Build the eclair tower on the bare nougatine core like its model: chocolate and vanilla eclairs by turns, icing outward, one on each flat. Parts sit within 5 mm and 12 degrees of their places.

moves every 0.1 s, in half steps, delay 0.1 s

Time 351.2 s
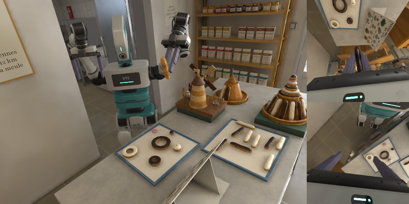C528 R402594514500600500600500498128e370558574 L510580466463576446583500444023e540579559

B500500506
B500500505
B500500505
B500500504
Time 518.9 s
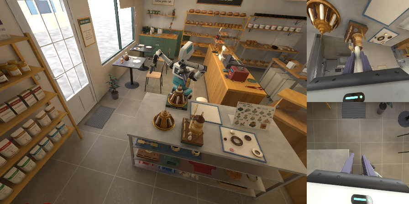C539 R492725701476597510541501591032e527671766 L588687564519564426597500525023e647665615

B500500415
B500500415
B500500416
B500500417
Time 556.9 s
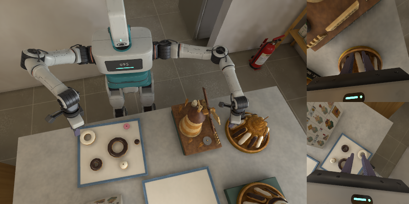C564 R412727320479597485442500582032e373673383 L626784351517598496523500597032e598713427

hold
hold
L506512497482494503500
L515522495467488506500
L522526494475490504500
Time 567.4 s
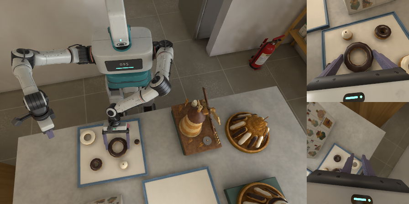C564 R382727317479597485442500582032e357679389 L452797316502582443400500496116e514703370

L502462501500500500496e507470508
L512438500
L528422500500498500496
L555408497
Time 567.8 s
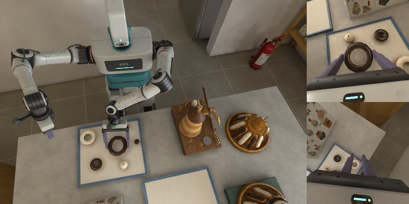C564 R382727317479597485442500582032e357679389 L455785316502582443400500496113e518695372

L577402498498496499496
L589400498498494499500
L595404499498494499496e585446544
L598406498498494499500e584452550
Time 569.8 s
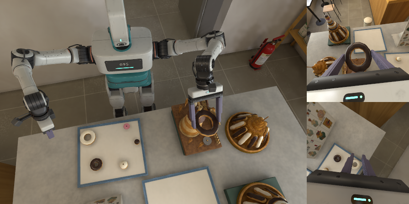C564 R382727317479597485442500582032e357679389 L569697320517579441404500472104e582680420

L629476520500488500496e519516520
L629494525500488500500e520520521
L629508528501488498500e522524522
L628526529501488498500e525530521
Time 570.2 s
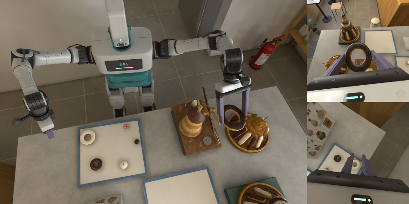C564 R382727317479597485442500582032e357679389 L597695325522579443407500464103e587685425

L623540531503488499500e525536521
L617554532502488501496e525540521
L613562532502488501500e524542523
L610568533502488501500e522542522
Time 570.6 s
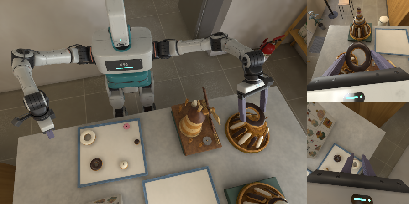C564 R382727317479597485442500582032e357680389 L623707332526581447410500456102e592693429

L606574533503490499500
L602576531503490499500
L596574529502490501500
L583562524
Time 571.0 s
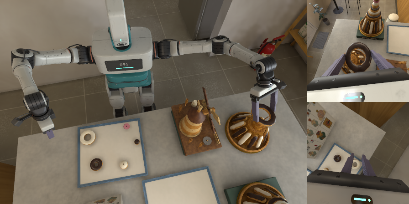C564 R382727317479597485442500582032e357679389 L646723339529582450414500450102e596701432

L568548518501496498500
L549530512501496498500
L531516506
L515506502
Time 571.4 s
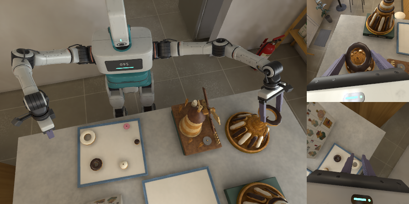C564 R382727317479597485442500582032e357679389 L658731341530582451415500448102e596704431

hold
hold
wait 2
L500506500
L500516500
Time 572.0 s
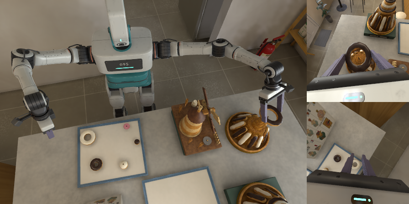C564 R382727317479597485442500582032e357679389 L658731341530582451415500448102e596704431

L502540501
L502562501
L500568500
L498562499
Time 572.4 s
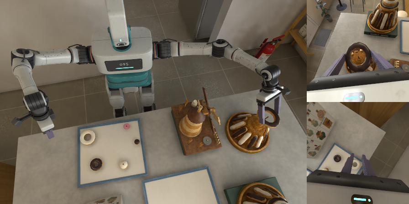C564 R382727317479597485442500582032e357679389 L658742342530582451415501448102e598710434

L498556499
L500554500
L501552503
L499546502
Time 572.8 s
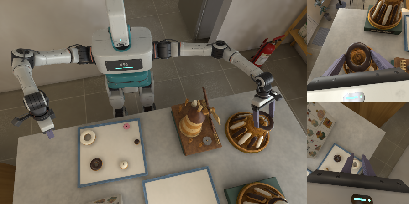C564 R382727317479597485442500582032e357679389 L658754341530582451415500448102e599715437

L500534500
L500526500
L500522500
L499524502
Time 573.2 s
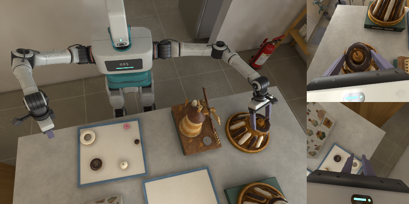C564 R382727317479597485442500582032e357679389 L658761341531582451415500448104e600717438

L500518500499500502496
L500510500499500502496
L500504500500500500496
L500502500500500500496
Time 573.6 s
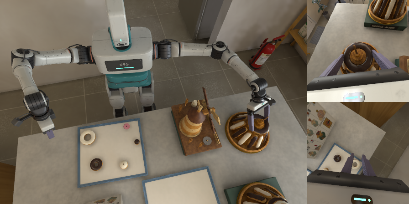C564 R382727317479597485442500582032e357679389 L658765342530582451415500448113e600717439

L500500500500500500496
L500500500
L500500500500500500496
hold
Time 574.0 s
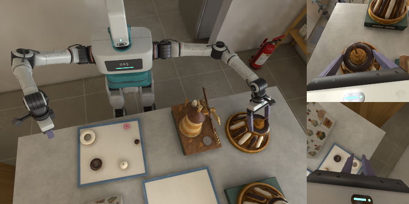C564 R382727317479597485442500582032e357679389 L658765341530582451415500448118e600717439

hold
L500500500502500501506
hold
hold
L500500500500500500506
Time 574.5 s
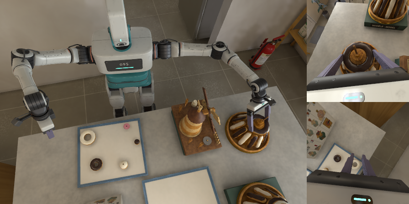C564 R382727317479597485442500582032e357679389 L658765341530582451415500448119e600717438

L500500500500500500510
hold
hold
hold
L494486510
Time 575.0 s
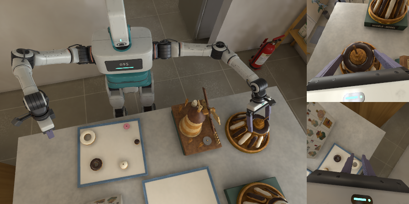C564 R382727317479597485442500582032e357679389 L658765341530582451415500448128e600717438

L486468520
L480448528
L472432533500502500500
L458412522500510500500
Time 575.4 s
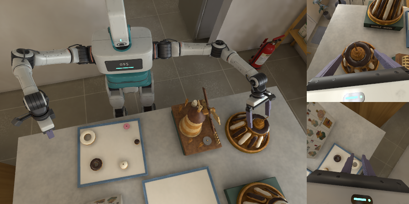C564 R382727317479597485442500582032e357679389 L654754347530582451415500448128e600719444

L445394508502516501477
L433388496503520502500
L425390490503520502500
L420396487503520502500e491446476
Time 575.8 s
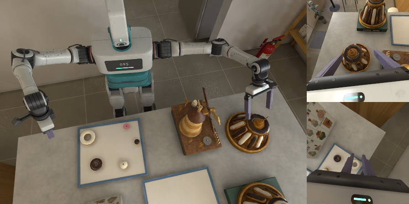C564 R382727317479597485442500582032e357679389 L640731347523583448408500460127e600714441

L416400486503520502500
L410404488503520502500
L404414487504518500500
L398422485502516501500
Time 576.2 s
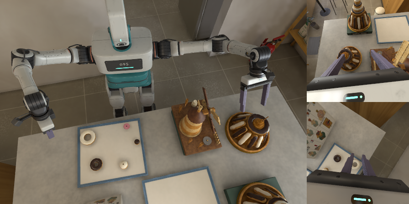C564 R382727317479597485442500582032e357679389 L621710345515584448404500473105e596702436

L390430488502516501500
L381444490502512501500
L377458490502510501500e483462486
L375474493502508501500e484468488
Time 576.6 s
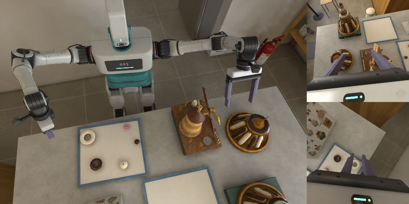C564 R382727317479597485442500582032e357679389 L596697342510585448402501482105e593693431

L372488494502508501500e485474487
L370500495501508503500e486478485
L370510495501510503500e486478485
L371520496499510502500
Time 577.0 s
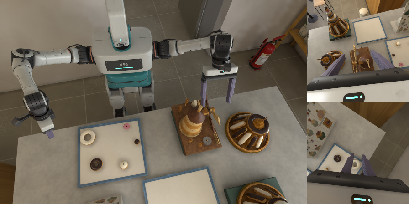C564 R382727317479597485442500582032e357679389 L567697342507585448401501488105e589687428

L372528494499512502500
L374536495500514500500
L375540493502514501500e478478474
L377546494499516502500e475478472
